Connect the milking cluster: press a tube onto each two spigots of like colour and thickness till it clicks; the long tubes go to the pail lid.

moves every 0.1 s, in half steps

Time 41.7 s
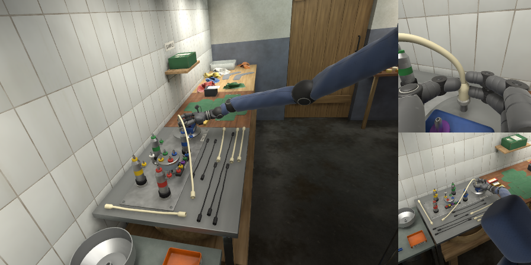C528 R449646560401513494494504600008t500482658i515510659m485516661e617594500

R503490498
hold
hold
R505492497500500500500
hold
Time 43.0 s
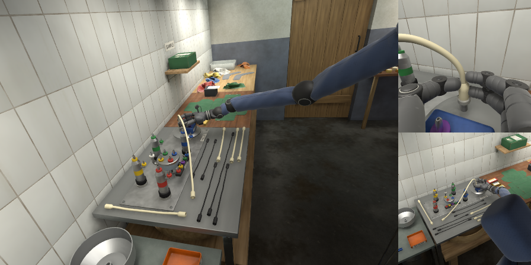C528 R449646560401513494495505600008t500482658i515510659m485516662e618595500

R503490498t500499499i500507500m500501497
R502490496503500501500t500491501i500514501m500508498
Rt500490502i500514501m500509499
Rt500492500i500510501
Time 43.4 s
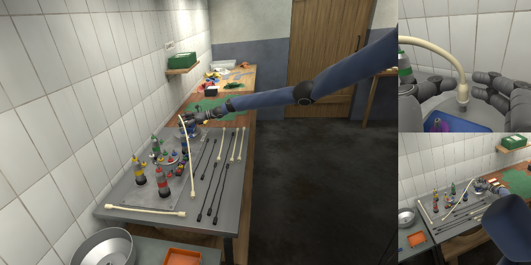C528 R449645561401512494495503600028t500474659i515524660m485524660e618595500

Rt500497499i500504500
Rt500500499m500501500
R504494495t500501500
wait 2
R509492495
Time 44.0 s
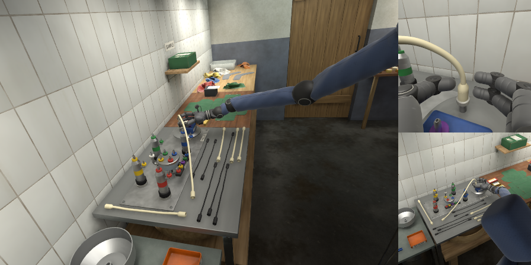C528 R449645561401512494495503600030t500473658i515526660m485526660e618595500

R513488495
R519484496
R523482496
R528480496
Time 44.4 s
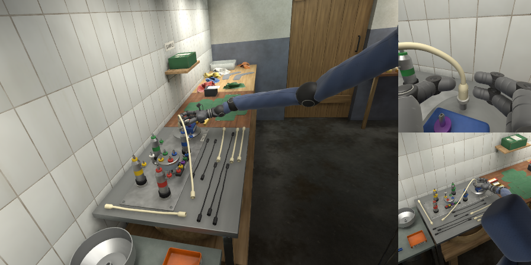C528 R452643561401513494495503600030t500473658i515526660m485526660e623597501

R532478496
R534476495498504501500
R535476489496508500500
R542476476494514497500
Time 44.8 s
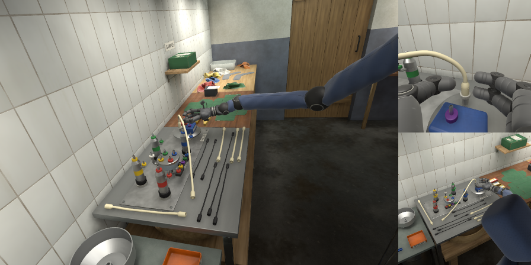C528 R459639560401513498499506600030t500473658i515526660m485526660e634604500

R546474464493518495500
R550478446490522494500
R550480435487524494500t500499500i500501500m500501500
R547488425486524492500e557564435
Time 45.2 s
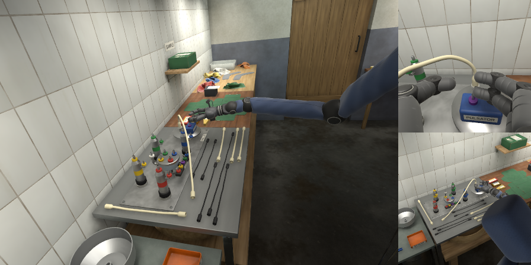C528 R469635549403520513516513598031t500473658i515526660m485526660e650619490

R541494419486524492500t500497500i500503500m500503500e546558435
R534498414485524490500e531552429
R528502408484522488500t500496500i500504500m500504500e517548426
R523504404483522487500e507542427
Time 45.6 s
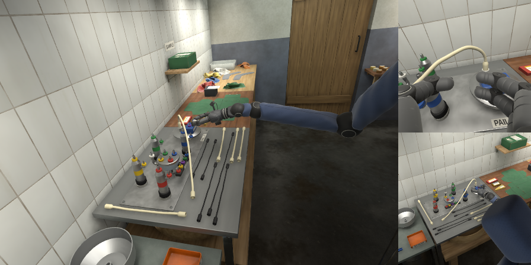C528 R477636531408530526533522592038t500469658i515530660m485530660e659631475

R520508401483522487500t500497500i500503500m500503500e499538429
R515510402483522487500t500498500i500502500e490532430
R510512400482520485500e482528432
R507514399481518483500e473522437
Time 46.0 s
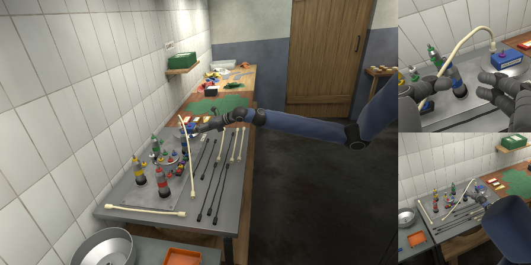C528 R480639511417544534549529582043t500467658i515532660m485532660e659638460

R504516399481518483500e467516443
R502516398480518481500e463510452
R498516395480518481500e458504462
R494516397479516480500e451498475
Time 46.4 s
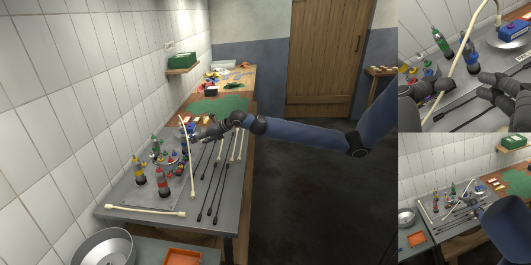C528 R481643492427557537561532572043t500467658i515532660m485532660e654641450

R493518398479516480500e444494483
R491520399476516479500e440490488
R488518399476514479500
R487518400478514478500
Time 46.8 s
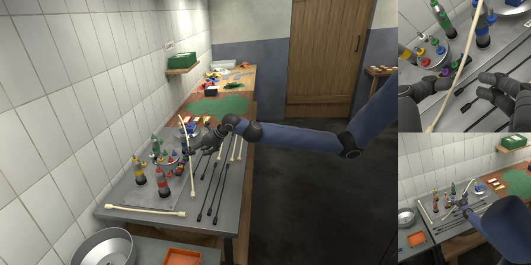C528 R480648469442574533575533557043t500467658i515532660m485532660e643639448

R484518399477512476500
R483516401474512475500
R482518404472510475500
R483518406472510475500
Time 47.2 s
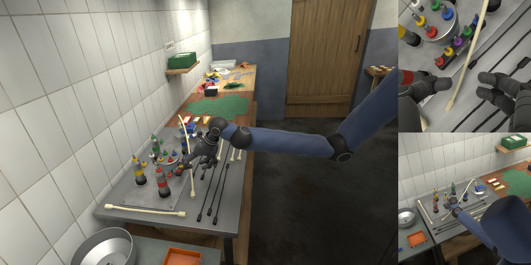C528 R477653448458588522585529545043t500467658i515532660m485532660e628636440

R483518409471510473500
R481518419471510473500
R484520431472508475500
R488520447475506477500
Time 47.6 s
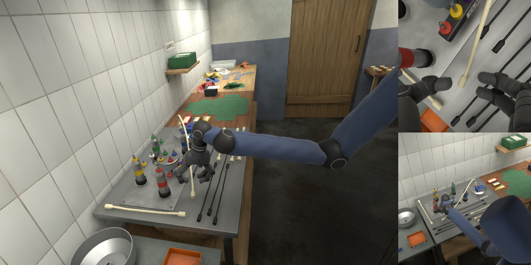C528 R474659432477597505592520534043t500467658i515532660m485532660e613632425

R490518462479504480500
R494516478484502484500
R498514488487502489500
R501508493
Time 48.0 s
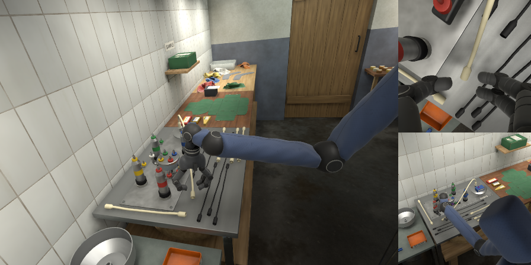C528 R472663427488599494594513530043t500467658i515532660m485532660e605628416

R501500497499500498500
hold
R503494501500500500500
R503498501500502500500t500506500i500495500m500495500
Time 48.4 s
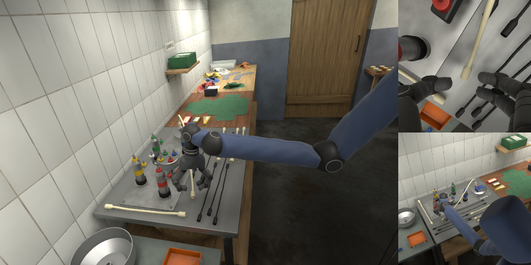C528 R473663427489599494594513530042t500467658i515532660m485532660e604628416

R500506504497512495500
R499514510497520490500t500505500i500495500m500495500
R499518514496524489500t500498500i500499500m500499500
R502520515498526488500t500500499i500499499m500499499
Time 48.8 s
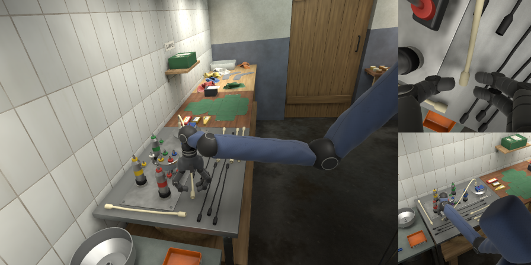C528 R472667429495600493598507516033t500471658i515527660m485527660e601626417

R499518514498526488500t500502500i500498500m500498500
R500518512497524490500t500501500i500499500
R503522505497514495500t500502499i500497499m500497499
R503526498t500501500i500499500m500499500
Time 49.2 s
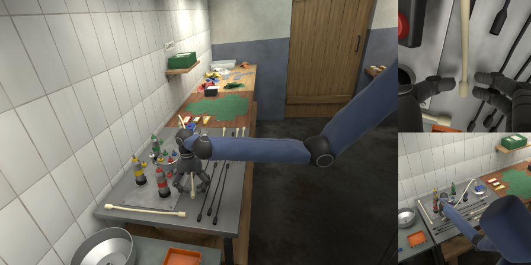C528 R472672432500600491600500503029t500473658i515525659m485525660e597623418

R502522496t500502500i500498500m500498500
R502518496t500500501i500500501m500500501
R502510499t500502500i500498500m500498500
R502506499t500504500i500497501m500495500
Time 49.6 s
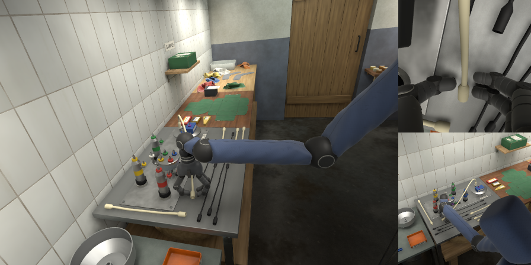C528 R472675431500600492600500503026t500475658i515523658m485523660e598623417

R502504499i500497502
R502500499500500500500t500504501i500497502m500495500
Ri500497502m500495500
R502500499t500503501i500497502m500495500
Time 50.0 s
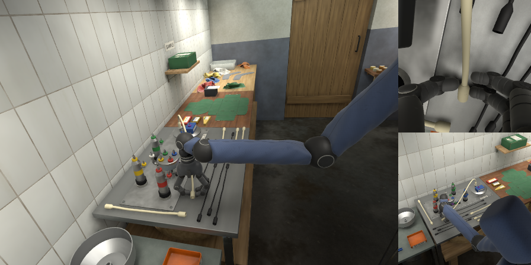C528 R472675431500600492600500502017t500479658i515519659m485518660e597623417

Rt500498500i500497502m500501500
R503498498i500497501
Ri500496501
Ri500496501
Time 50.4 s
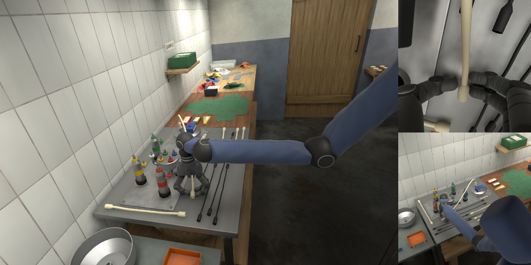C528 R472675431500600492600500502017t500477658i515515659m485519660e597623417

Rt500502500i500501501m500499500
Rt500504499i500501500m500497499
Rt500506498i500500499m500495498
Rt500505498i500499500m500495498
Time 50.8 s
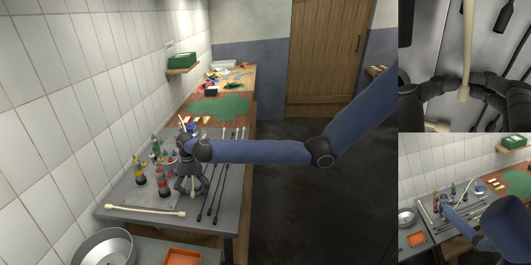C528 R472675431500600492600500503013t500480658i515514658m485518660e597623417

R502498499
Rt500503500m500497499
Rt500503499
Rm500496499
R502500499t500504498i500498500m500495498
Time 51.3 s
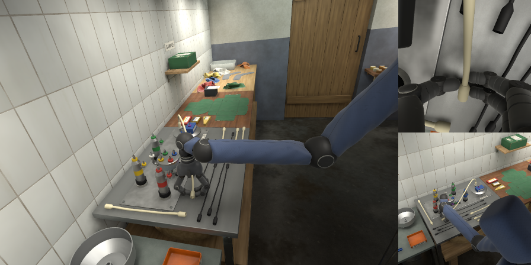C528 R472675431500600492600500503013t500481658i515514658m485518660e597623417

hold
hold
R503488501504496507500t500505498i500497500m500494498
R505480504511490515500t500509496i500494498m500491496
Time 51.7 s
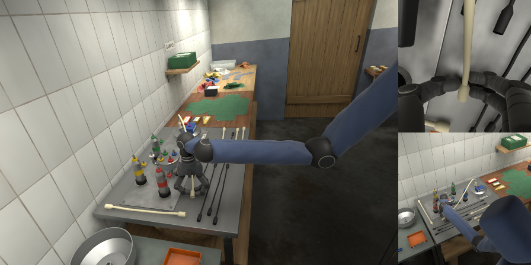C528 R472674432497600494600503505012t500481658i515513659m485517660e598624417

R505468513515486522500t500511495i500493497m500490495
R505458525518484527500t500509496m500491496
R502446536520482530500t500506497i500497499m500493497
R496442546521480529500i500496499
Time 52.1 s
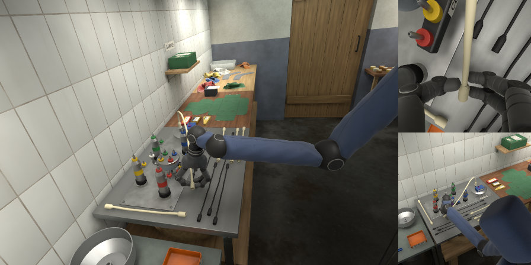C528 R471665438478597505596521518010t500482658i515512658m485517660e609630421

R488440551523478528500t500508496m500492496
R481442552523478528500t500509496i500494498m500490496
R473442550525480527500t500511495i500493497
R468442548524480526500t500512494i500492496m500488495
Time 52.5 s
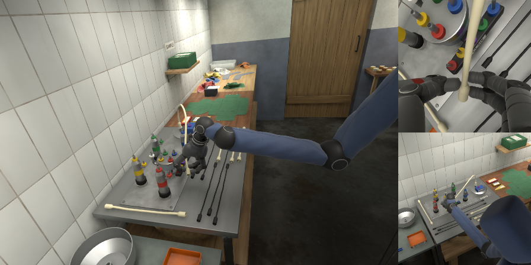C528 R466653449457589516586534538009t500482658i515512658m485517660e615633424

R461442545526480525500t500513493i500491496
R455446542527480524500m500487494e500500504
R451448539527480524500e497498511
R448452539527478524500
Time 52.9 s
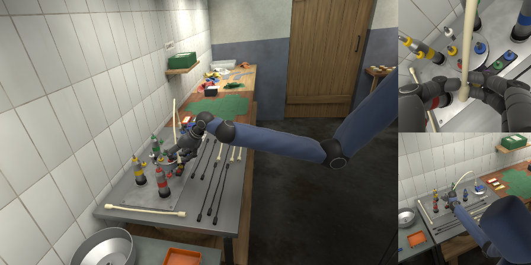C528 R455643459441577523573539557009t500483658i515511658m485517660e615633426

R445456536529478523500
R444460534531480522500
R443466533531480519500e491486537
R444472534533480518500
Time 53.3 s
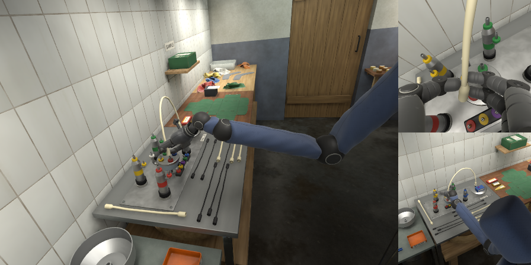C528 R442635467427562529558533575009t500483658i515511658m485517660e614631432

R444476534533480518500
R446482531533480518500
R446486531535480517500
R450494529534480515500e489478554
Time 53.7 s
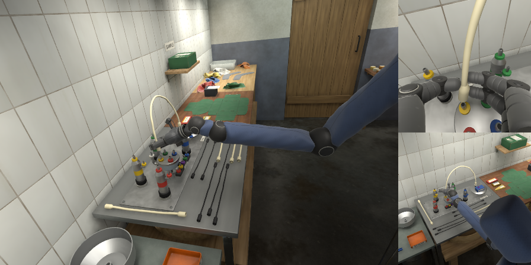C528 R429632474417546531543518588009t500483658i515511658m485517660e612628441

R456500527533482513500e488476553
R461504524530482513500e489476545
R469506518528484512500e489478536
R477508513524488509500e490482531
